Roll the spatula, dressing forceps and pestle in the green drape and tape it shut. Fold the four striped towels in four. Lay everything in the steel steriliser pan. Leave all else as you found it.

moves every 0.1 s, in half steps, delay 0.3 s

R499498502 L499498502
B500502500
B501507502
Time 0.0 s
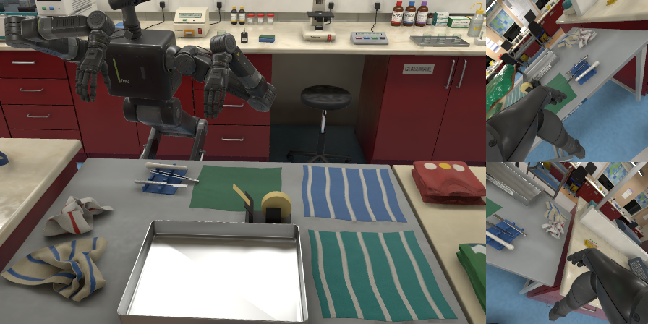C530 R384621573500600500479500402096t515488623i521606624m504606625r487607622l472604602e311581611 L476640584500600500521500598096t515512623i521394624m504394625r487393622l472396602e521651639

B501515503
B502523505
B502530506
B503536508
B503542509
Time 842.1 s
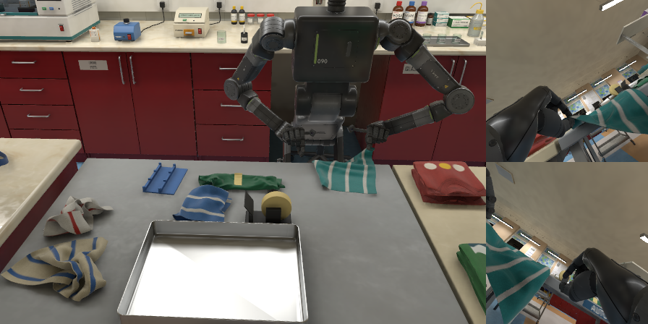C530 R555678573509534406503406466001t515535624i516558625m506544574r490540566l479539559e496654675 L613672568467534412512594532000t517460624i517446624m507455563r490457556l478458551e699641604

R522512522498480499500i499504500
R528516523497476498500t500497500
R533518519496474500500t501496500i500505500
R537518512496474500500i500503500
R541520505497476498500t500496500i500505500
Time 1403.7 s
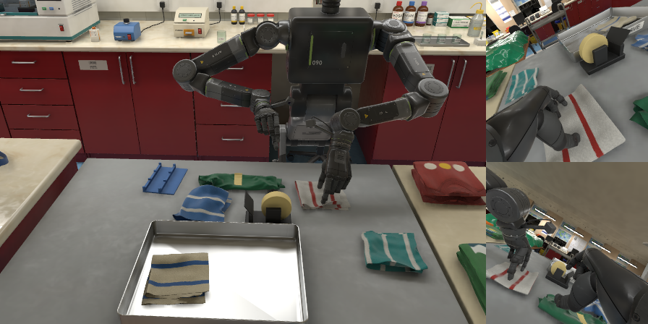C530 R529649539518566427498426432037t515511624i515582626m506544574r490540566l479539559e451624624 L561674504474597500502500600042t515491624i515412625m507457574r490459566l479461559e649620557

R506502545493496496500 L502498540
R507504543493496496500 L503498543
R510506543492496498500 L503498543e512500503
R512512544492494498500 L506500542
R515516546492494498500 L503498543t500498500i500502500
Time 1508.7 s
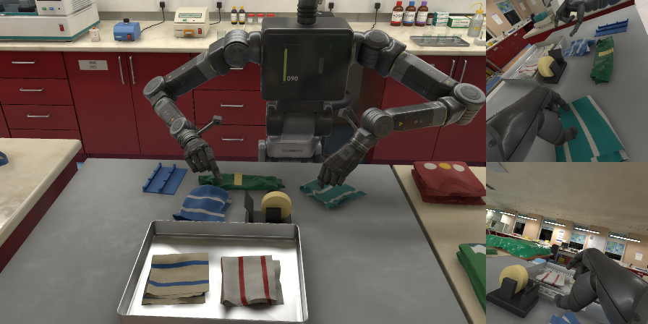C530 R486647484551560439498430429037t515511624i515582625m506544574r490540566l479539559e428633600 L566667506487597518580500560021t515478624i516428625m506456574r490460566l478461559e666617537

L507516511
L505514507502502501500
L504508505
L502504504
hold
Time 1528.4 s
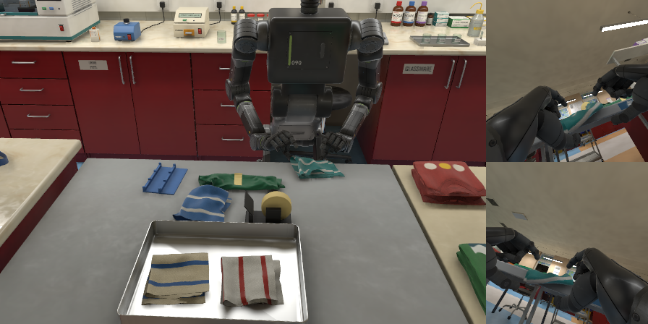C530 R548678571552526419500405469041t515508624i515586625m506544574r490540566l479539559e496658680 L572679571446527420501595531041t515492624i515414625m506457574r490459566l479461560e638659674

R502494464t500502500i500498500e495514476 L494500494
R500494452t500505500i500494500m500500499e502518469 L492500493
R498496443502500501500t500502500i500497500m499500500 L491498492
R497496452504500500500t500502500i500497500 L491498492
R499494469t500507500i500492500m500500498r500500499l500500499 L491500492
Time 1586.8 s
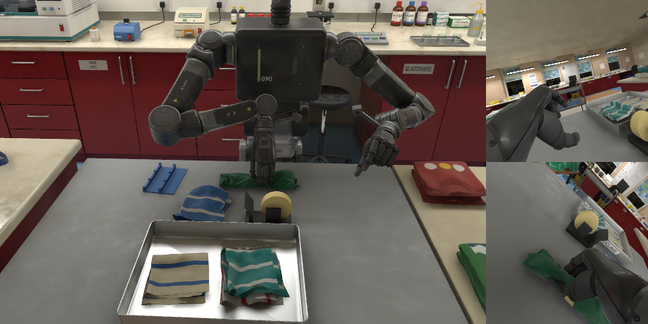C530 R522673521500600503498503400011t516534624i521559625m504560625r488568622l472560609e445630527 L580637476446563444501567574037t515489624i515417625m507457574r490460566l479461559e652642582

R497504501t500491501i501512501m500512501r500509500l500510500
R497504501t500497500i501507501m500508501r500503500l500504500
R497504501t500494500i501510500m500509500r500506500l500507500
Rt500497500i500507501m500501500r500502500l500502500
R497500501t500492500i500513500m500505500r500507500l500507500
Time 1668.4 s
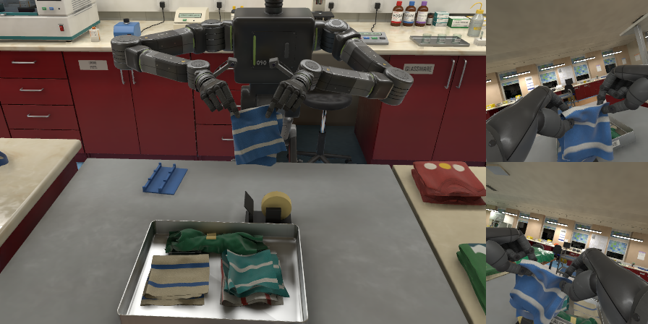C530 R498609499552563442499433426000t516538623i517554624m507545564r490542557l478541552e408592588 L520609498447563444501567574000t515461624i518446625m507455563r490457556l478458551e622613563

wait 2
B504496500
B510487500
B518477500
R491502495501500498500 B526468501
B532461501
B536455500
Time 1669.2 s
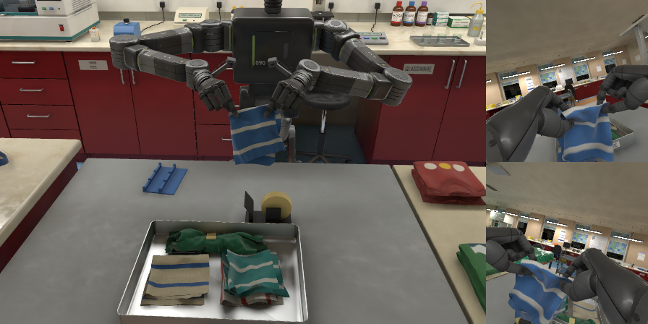C530 R496608497552563442499433426000t516538623i517554624m507545564r490542557l478541552e405592586 L518608496446563444501567574000t515461624i518446625m507455563r490457556l478458551e619613561

B539452500
B540450501
B539451501
B538454500
B535458500
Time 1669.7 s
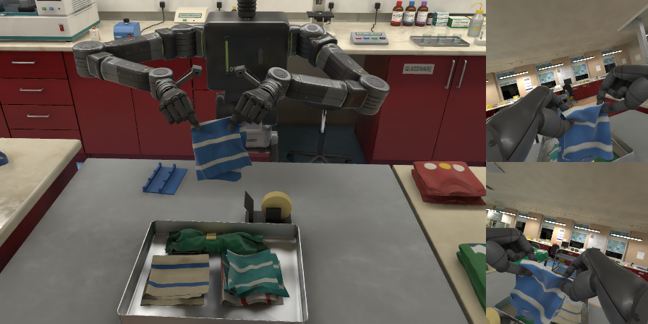C530 R472609477552563443499433426000t516538623i517554624m507545564r490542557l478541552e384592568 L494609477447563444501567574000t515461624i518446625m507455563r490457556l478458551e598613544

B529464501
B522472501
B516481500
B508491500
hold
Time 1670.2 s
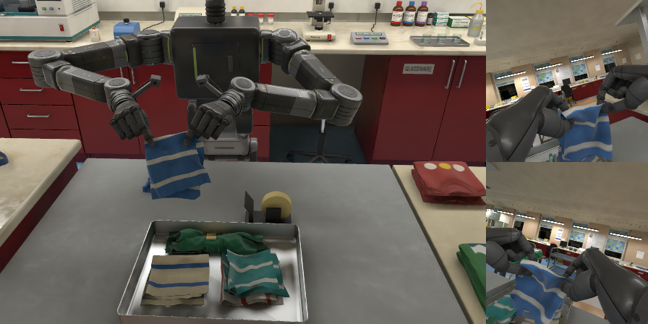C530 R448609459553563443499433425000t516538623i517554624m507545564r490542557l478541552e360592549 L470609459447564444501567574000t515461624i518446625m507455563r490457556l478458551e574613526

hold
hold
hold
hold
hold
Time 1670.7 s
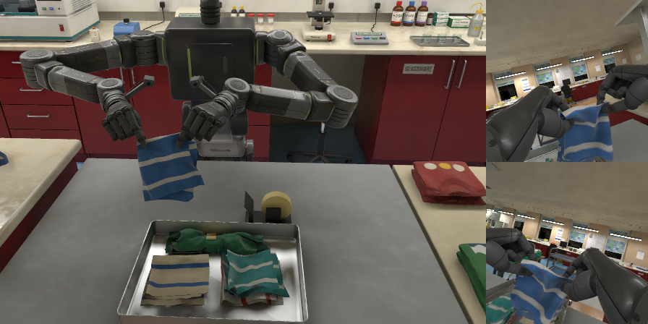C530 R447608457552563443500433426000t516538623i517554624m507545564r490542557l478541552e355592545 L468609457447563443501567574000t515461624i518446625m507455563r490457556l478458551e569613522

hold
hold
hold
hold
hold
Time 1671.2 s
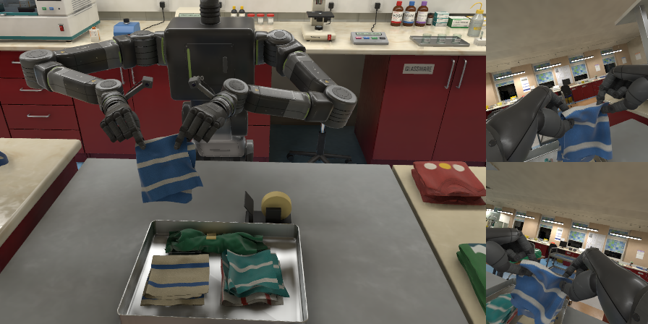C530 R446609457553563443499433426000t516538623i517554624m507545564r490542557l478541552e354592545 L467609456447563444501567574000t515461624i518446625m507455563r490457556l478458551e569613522

hold
hold
hold
hold
hold
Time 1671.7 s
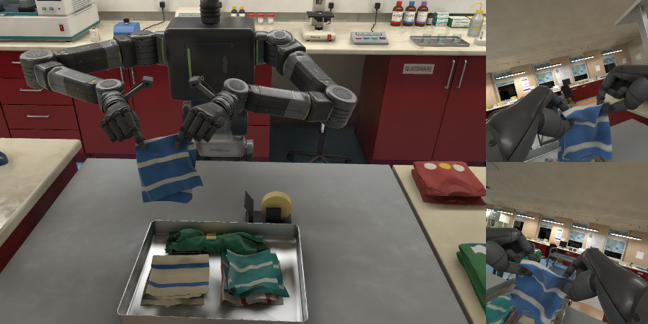C530 R446609456552563443499433426000t516538623i517554624m507545564r490542557l478541552e354592545 L467609456447563444501567574000t515461624i518446625m507455563r490457556l478458551e569613522

hold
R501498494 L501498494
R502498485 L502498485
R503500474 L503500474
R505500468 L506500466
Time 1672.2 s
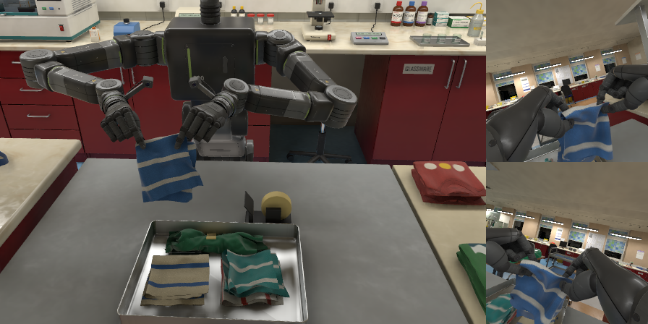C530 R446609456553563443499433426000t516538623i517554624m507545564r490542557l478541552e354592545 L468609456447563444501567574000t515461624i518446625m507455563r490457556l478458551e569613522

R506502457 L506502457502500501500
R506504450502500501500 L507502451
R507506448 L508506447e491490492
R507508448 L508508447
R507508448500502500500e530500469 L508508447
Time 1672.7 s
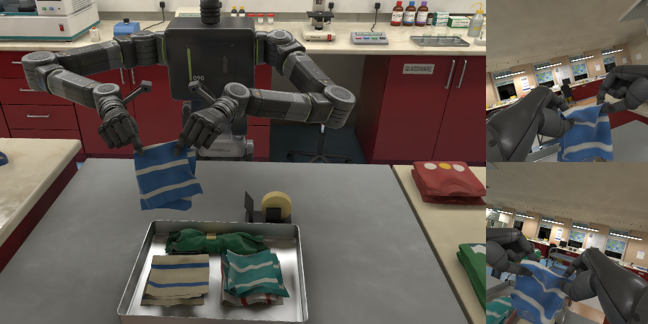C530 R446609448553563443499433425000t516538623i517554624m507545564r490542557l478541552e357593541 L468610448447564444501566575000t515461624i518446625m507455563r490457556l478458551e567612521

R507510448 L508508449502502501500
R507510448 L508510449
R508514449502500501500 L510512450
R508514449 L510516450
R509518452 L510516450
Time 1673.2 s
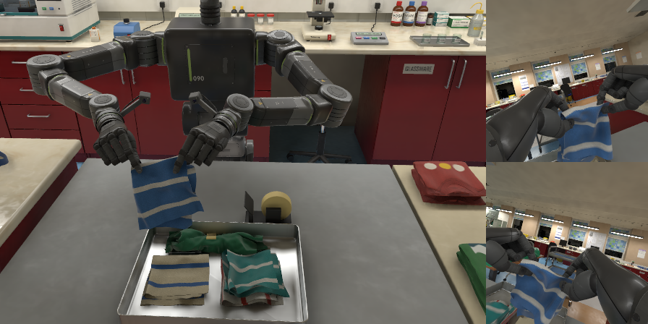C530 R448612435552564443499434425000t516538623i517554624m507545564r490542557l478541552e364593534 L470612434446564445501566576000t515461624i518446625m507455563r490457556l478458551e564611519

R509522452 L509520452
R509524452 L509524452502498501500e473498491
R509524452501502498500 L509526452e471494490
R510526455t500506498i501494498 L510526455e469496489
R509528457i500495499 L510528455500500500500e467502490
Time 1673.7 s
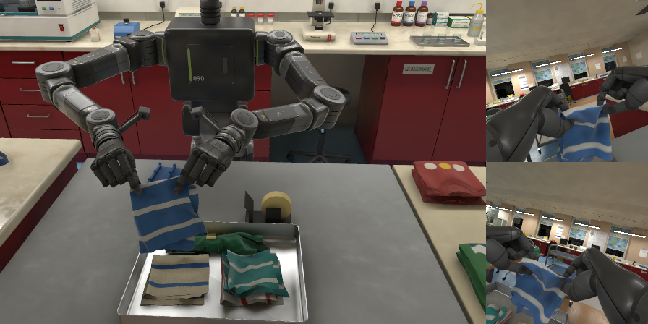C530 R450617422552565444500435424000t516538623i517554624m507545564r490542557l478541552e373596527 L472617422446564446501565576000t515461624i518446625m507455563r490457556l478458551e559611517

R507528456500500500500 L509528457e464502491
R506528457 L506528457e458500489
R505528459502500501500t500507498i501493497m500500499 L505530459503500499500e452500491
R506532462t501509498i502491497r500501499 L507534460e448500491
R506532462t500508498i501493498 L506532462e442498492
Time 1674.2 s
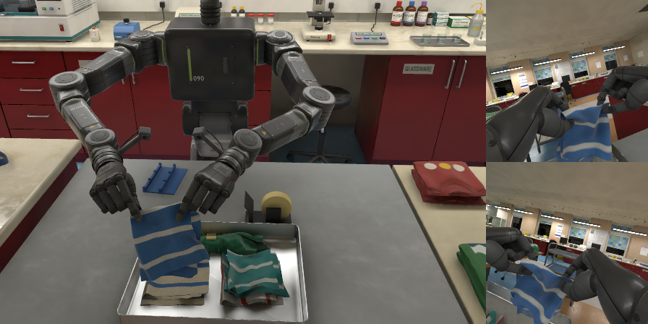C530 R452625410552565445499436423000t515538623i516554625m507545564r490542557l478541552e383601521 L474625410446565446501564576000t515461624i518446625m507455563r490457556l478458551e552610515

R506534466t501509497i502492497 L506530466
R504526472500502500500t501512496i502489496 L504524472
R503520483t501514495i502487495 L504520481
R502512489t500512496i501489496l500501499 L503512488
R500506496500500500500t500506498i500494498 L502504497
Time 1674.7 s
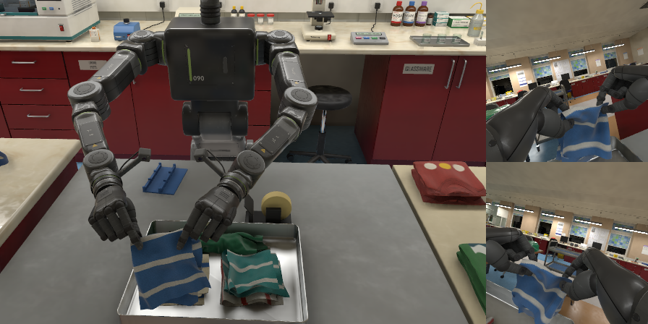C530 R453633400552566446499436423000t516538624i517553625m507545563r490543556l478541551e397607517 L475633400446565447501563577000t515461624i518446625m507455563r490457556l478458551e540610512

Rt500507498
Rl500499501
hold
hold
R501496503m500500501
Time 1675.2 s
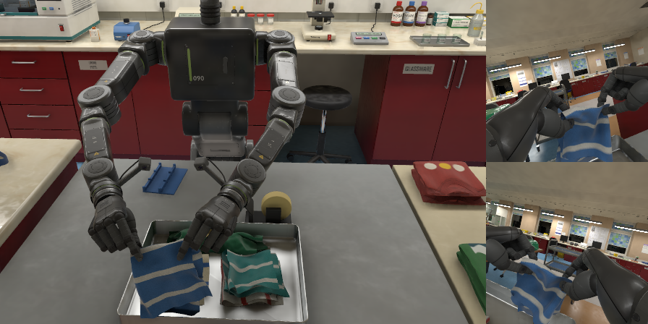C530 R453636397552566446499437422000t515538624i516554625m507545563r490543556l478542551e404609515 L475636397446565447501564577000t515461624i518446625m507455563r490457556l478458551e532609512

hold
L500498507
hold
hold
hold
hold
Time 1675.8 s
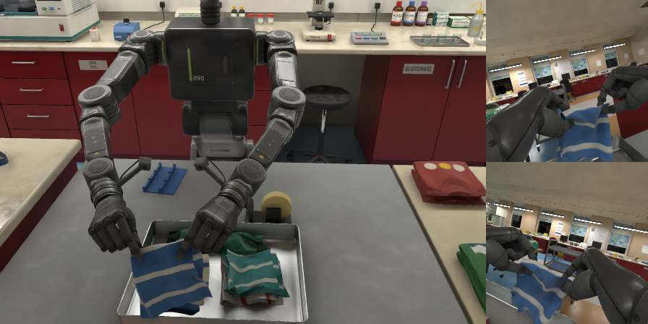C530 R453636397552566446499437422000t515538624i516554625m507545564r490543556l478541552e404609515 L475636397446565447501563577000t515461624i518446625m507455563r490457556l478458551e532609512

hold
Rl501500500
R500498504 L500498504
R500502504 L500502504502500501500
R500508504 L500508504
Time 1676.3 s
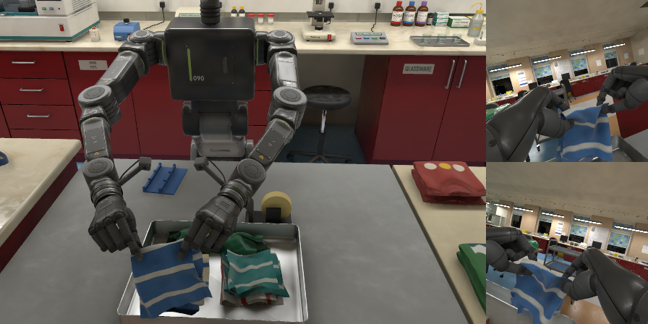C530 R453636397552566446499437422000t515538624i516554625m507545564r490543556l478541552e404609515 L475636397446565447501563577000t515461624i518446625m507455563r490457556l478458551e533610512

R501512505 L501512505
R502516508 L501518510
R501518510 L500520512
R501520514502500501500 L501520514501500498500
R501518519 L502518517
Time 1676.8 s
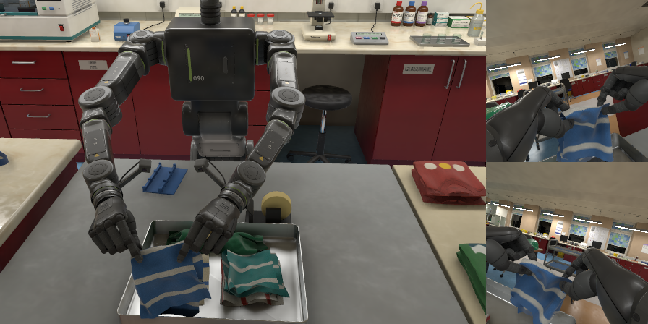C530 R453638397552566446499437422000t515538624i516554625m507545564r490543556l478541551e404611516 L475638397446566448501563578000t515461624i518446625m507455563r490457556l478458551e532610512

R501516522503500499500 L503516523503500499500
R501514526 L503516527
R503510527503500499500 L502512529
R502512529 L504512530502500501500
R500514528503500499500 L502512529
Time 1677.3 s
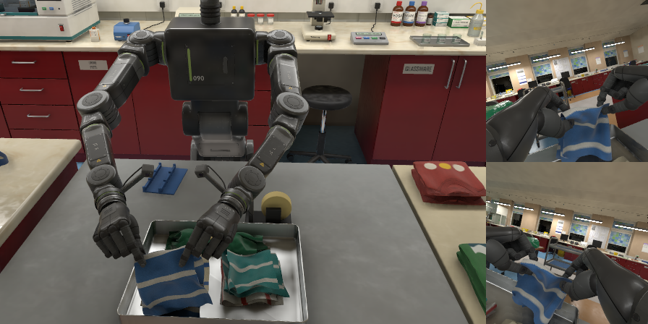C530 R453643400552567447499438422000t515538624i516554625m507545564r490543556l478541551e402614517 L475643400446567448501562579000t515461624i518446625m507455563r490457556l478458551e535615514

R501512526503500499500 L501512526503500499500
R501510526504500500500 L501514526504500500500
R501514526 L501512526504500500500
R501512526504500500500 L500512528504500500500
R501514526 L500510528504500500500
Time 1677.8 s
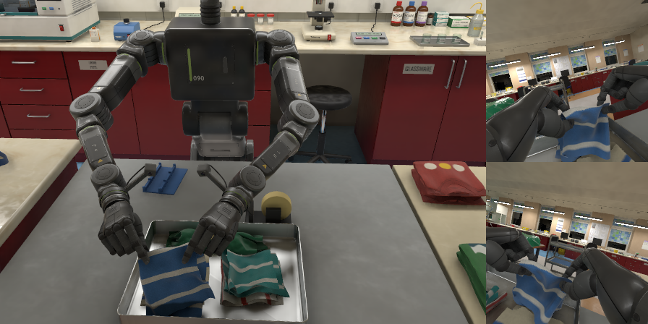C530 R453647407552567448499439420000t515538624i516554625m507545564r490543556l478541551e395617520 L476647406446568449501560580000t515461624i518446625m507455563r490457556l478458551e542622517

R501510526504498500500 L500512528504500500500
R501514526504498500500 L501514526504500500500
R500510523505500499500 L500512523504500500500
R501512522505500499500 L501510522504502500500
R499508518504500500500 L502508517504500500500
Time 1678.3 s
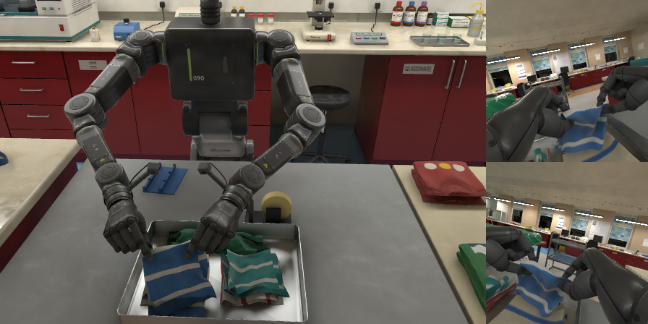C530 R453651413552569450499442418000t515538624i516554625m507545564r490543556l478541551e390619523 L476651412446569452501557582000t515461624i518446625m507455563r490457556l478458551e547626519

R501506514 L501506514503500499500
R501502510502500501500
L501500505
R501498503
hold
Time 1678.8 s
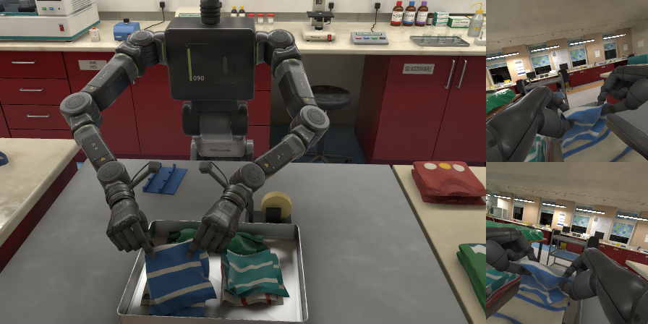C530 R453654417552571453499445416000t515538624i516554625m507545564r490543556l478541551e386619524 L476654417446571454501554584000t515461624i518446625m507455563r490457556l478458551e550628521

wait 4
R499496502 L500496500
hold
hold
hold
R500494500 L500494500
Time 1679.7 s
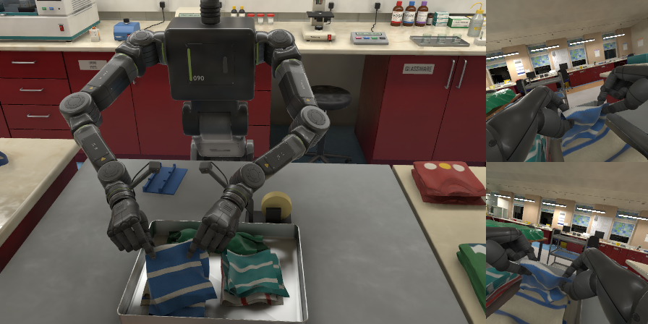C530 R453654417552571453499446416000t515538624i516554625m507545564r490543556l478541551e386618525 L476654417446571455501554584000t515461624i518446625m507455563r490457556l478458551e550628521

R501490498 L501490498
R500484496497500501500 L500486496498500499500
R500482493496500500500 L500482493497500501500
R500478488496500500500 L497476489496500500500
R499474486496500500500 L499474486496500500500
R498472483496500500500 L497474485494500499500
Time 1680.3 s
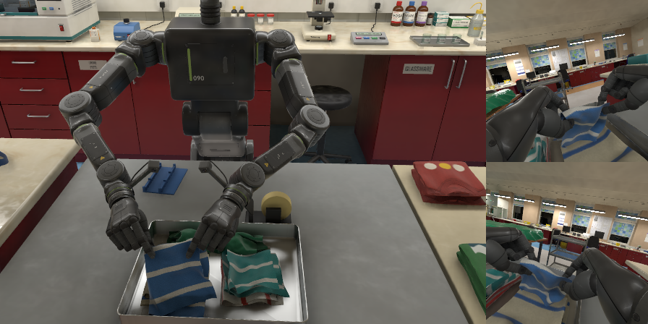C530 R453653417552571453499445416000t515538624i516554625m507545564r490543556l478541551e386618524 L476653416447571454501554584000t515461624i518446625m507455563r490457556l478458551e550627521

R497474485496500500500 L498474483495500501500
R497476485493500500500 L497474482495500501500
R495476481493502500500 L498476483495500501500
R495478481 L496478484494500499500
R496476479494500499500 L498476480494500499500
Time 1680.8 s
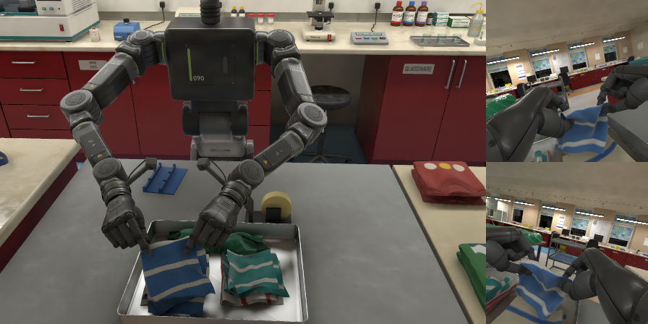C530 R453647413552569451499442418000t515538624i516554625m507545564r490543556l478541551e388616523 L475647412446569452501558582000t515461624i518446625m507455563r490457556l478458551e548624519

R496476479493500500500 L496476479493500500500
R495478481493500500500 L494478478493500500500
R494476478493500500500 L494478478493500500500
R494482478494500499500 L494480478
R492488477493500500500 L495488476495498501500
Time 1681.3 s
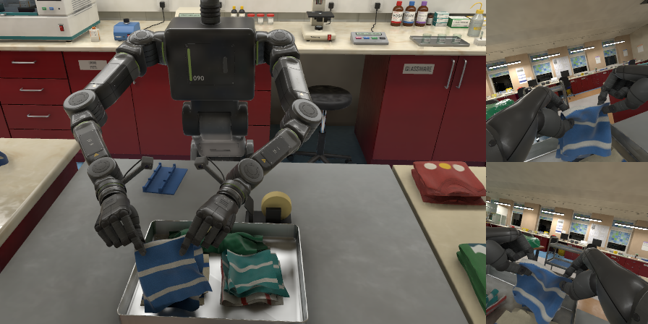C530 R451642407552567447499438421000t515538624i516554625m507545564r490543556l478541551e391615521 L474642407446567449501562579000t515461624i518446625m507455563r490457556l478458551e543621516

R496494479 L494494478493500500500
R495504481495502501500 L496504484493500500500
R497508485496502500500 L496508486494500499500
R498510492496500500500 L499510490
R499506495496500500500 L499506495
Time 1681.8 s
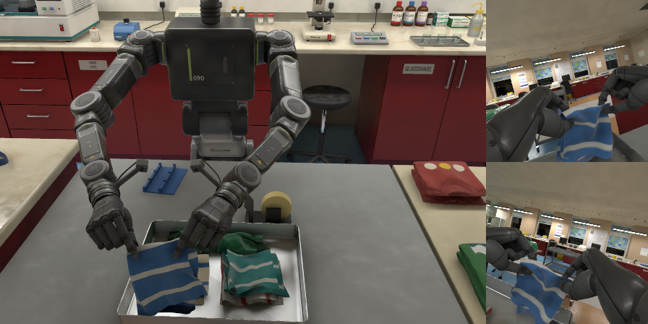C530 R450639401552564444499434425000t515538624i516554625m507545564r490543556l478541551e398615519 L472639400446564445501565576000t515461624i518446625m507455563r490457556l478458551e534617514

L500500500497498501500
hold
hold
L501496505
hold
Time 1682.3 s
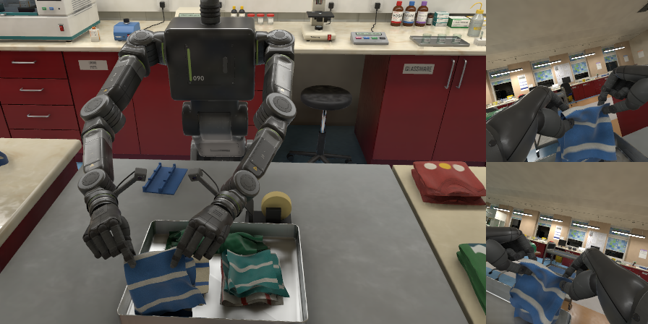C530 R449641398552562441499432427000t515538624i516554625m507545564r490543556l478541551e404618518 L471641397446562443501568573000t515461624i518446625m507455563r490457556l478458551e525615514

hold
hold
L503496506
L502496508500502500500
hold
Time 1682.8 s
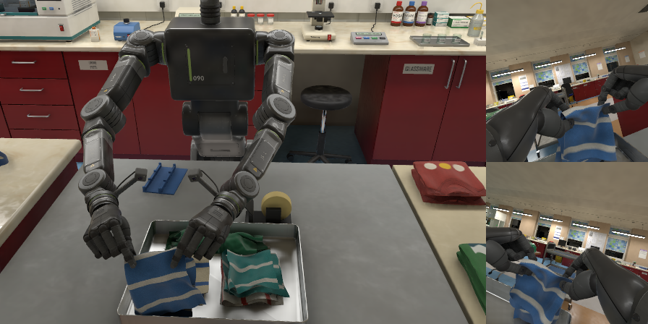C530 R449641398552562441499432427000t515538624i516554625m507545564r490543556l478541551e404618518 L471641397446562443501568573000t515461624i518446625m507455563r490457556l478458551e524616514

hold
hold
hold
hold
hold
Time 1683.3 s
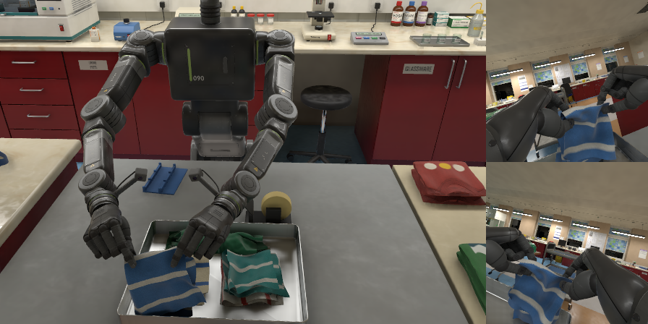C530 R449641398552562441499432427000t515538624i516554625m507545564r490543556l478541551e404618518 L471641398446562443501568573000t515461624i518446625m507455563r490457556l478458551e526616514

R500500504 L502500504
R500504504 L501504505
R500508504 L500508507
R501510505 L500510507497498501500
R502514508497500501500 L502514508
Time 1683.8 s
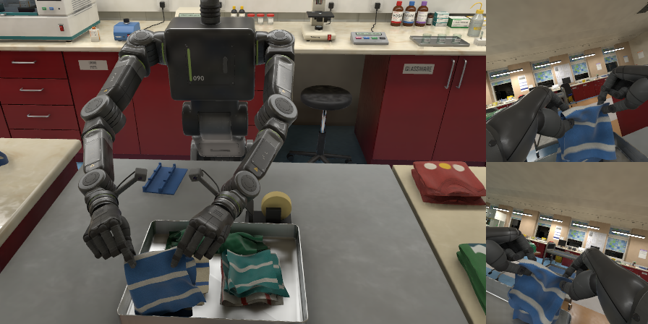C530 R449641398552562441499432427000t515538624i516554625m507545564r490543556l478541551e404618518 L472642397446562443501568573000t515461624i518446625m507455563r490457556l478458551e525616514

R501516510 L501518510
R502518513497500501500 L502516513498500499500
R502514513 L503516515
R503514518 L505512519
R505508519 L505506519
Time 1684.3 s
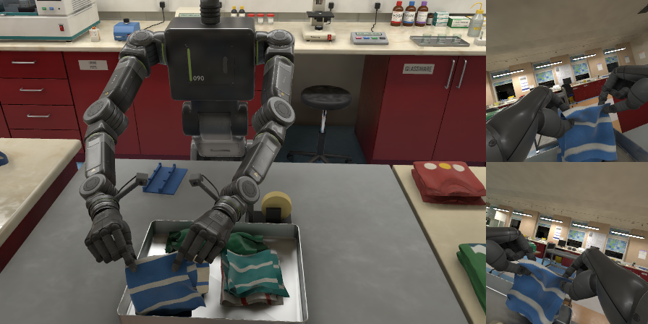C530 R449645399552561441499431428000t515538624i516554625m507545564r490543556l478541551e405621519 L472645398446561442501569573000t515461624i518446625m507455563r490457556l478458551e524619515

R507504520 L509502521
R510500519503498499500 L510500522502500501500
R513500521 L513500521
R513498521 L513500521502502501500
R515500522502500501500 L513500521503502499500
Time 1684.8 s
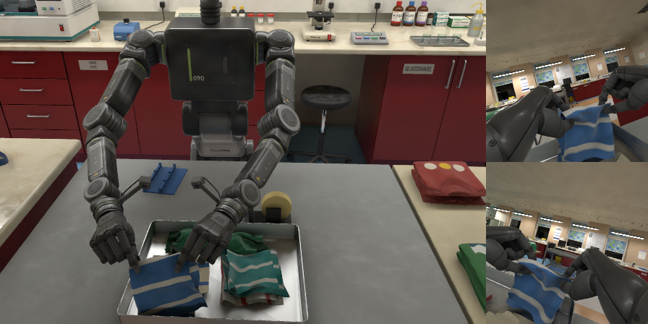C530 R450648402552561440499431428000t515538624i516554625m507545564r490543556l478541551e403626522 L472648401447561442501569572000t515461624i518446625m507455563r490457556l478458551e529626518

R513498521504500500500 L513498521504500500500
R513498521504500500500 L512498523504500500500
R511498520504500500500 L512500523504500500500
R511500520504500500500 L511500520504500500500
R511500520505500499500 L510500519504500500500
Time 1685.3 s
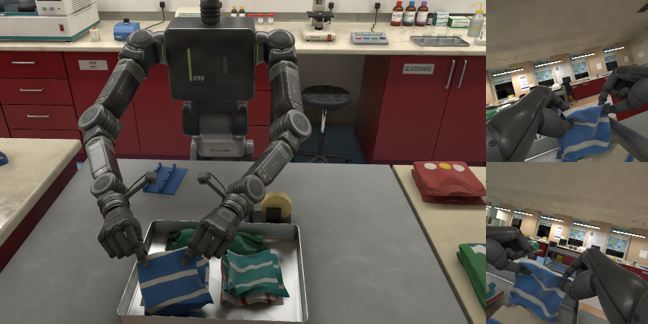C530 R453649407552563442499433426000t515538624i516554625m507545564r490543556l478541551e398627524 L475649406446563443501567574000t515461624i518446625m507455563r490457556l478458551e538630520

R509500521505500499500 L509500521504500500500
R509500521504500500500 L508502523507500500500
R508502523506500501500e482486499 L508502523
R506502522506500501500e482484499 L506502522504502500500
R502502520504500500500e484488500 L505502519504502500500
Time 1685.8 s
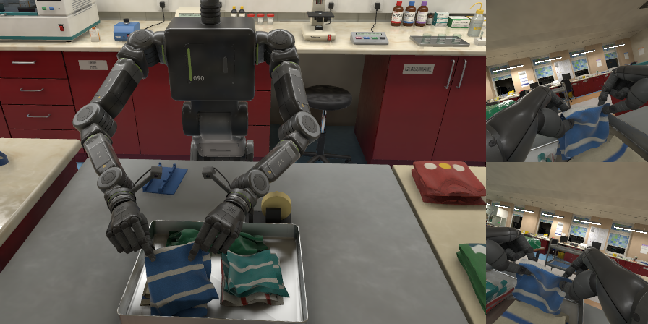C530 R455650411552565445499436423000t515538624i516554625m507545564r490543556l478541551e394627525 L478650411446565446501565576000t515461624i518446625m507455563r490457556l478458551e544633523

R504502516504498500500 L502500517504500500500
R504502514 L502500513504500500500
R503498511503500499500 L503502511
hold
hold
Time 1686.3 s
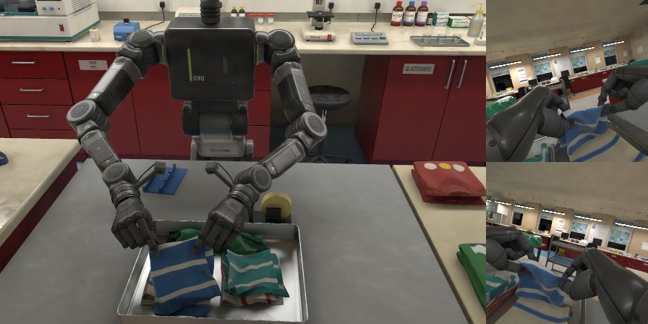C530 R456651416552567448499439421000t515538624i516554625m507545564r490543556l478541551e389625526 L479651415446567449501561579000t515461624i518446625m507455563r490457556l478458551e549634524

hold
hold
hold
L500496500
hold
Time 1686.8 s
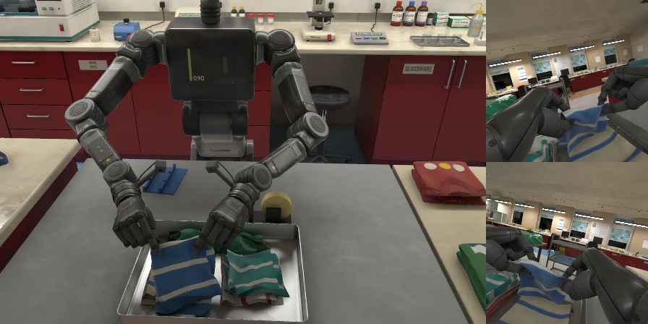C530 R457651417552568448499440420000t515538624i516554625m507545564r490543556l478541551e388624526 L479651417446568450501560580000t515461624i518446625m507455563r490457556l478458551e551634525

hold
L499498502
hold
hold
hold
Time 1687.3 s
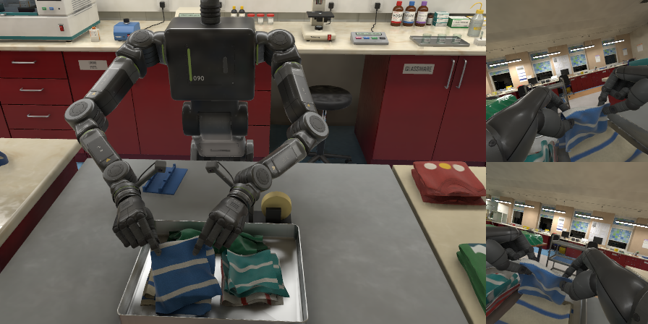C530 R457651417552568448499440420000t515538624i516554625m507545564r490543556l478541551e388624526 L479651416446568450501560580000t515461624i518446625m507455563r490457556l478458551e550634525

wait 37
R500500504 L501500505503500499500
R499502509503500499500 L499502509
R499504513506500501500 L499504513504500500500
R500506516509500501500 L499506518507500500500
R499508518510500499500 L500508521512500500500
R500512523512500500500 L500512523512498500500
R498512524512500500500 L499514525513500501500
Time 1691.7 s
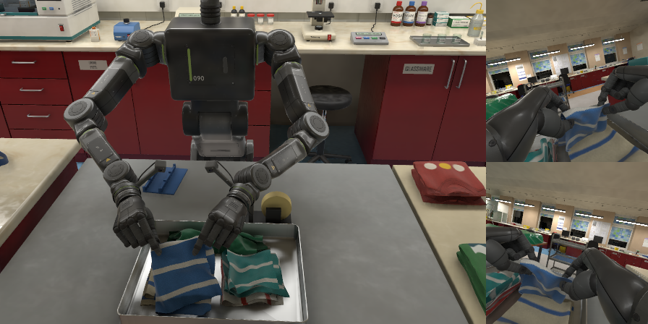C530 R457652418552569450499442418000t515538624i516554625m507545564r490543556l478541551e387622526 L479652418446569452501558581000t515461624i518446625m507455563r490457556l478458551e552634525

R498514524513500501500 L498514527513500501500
R498514524514500499500 L498510524514500499500
R499512522513500501500 L498514524513500498500
R497512521512500500500 L498510520512500500500
R499510518509498501500 L499510518509500501500
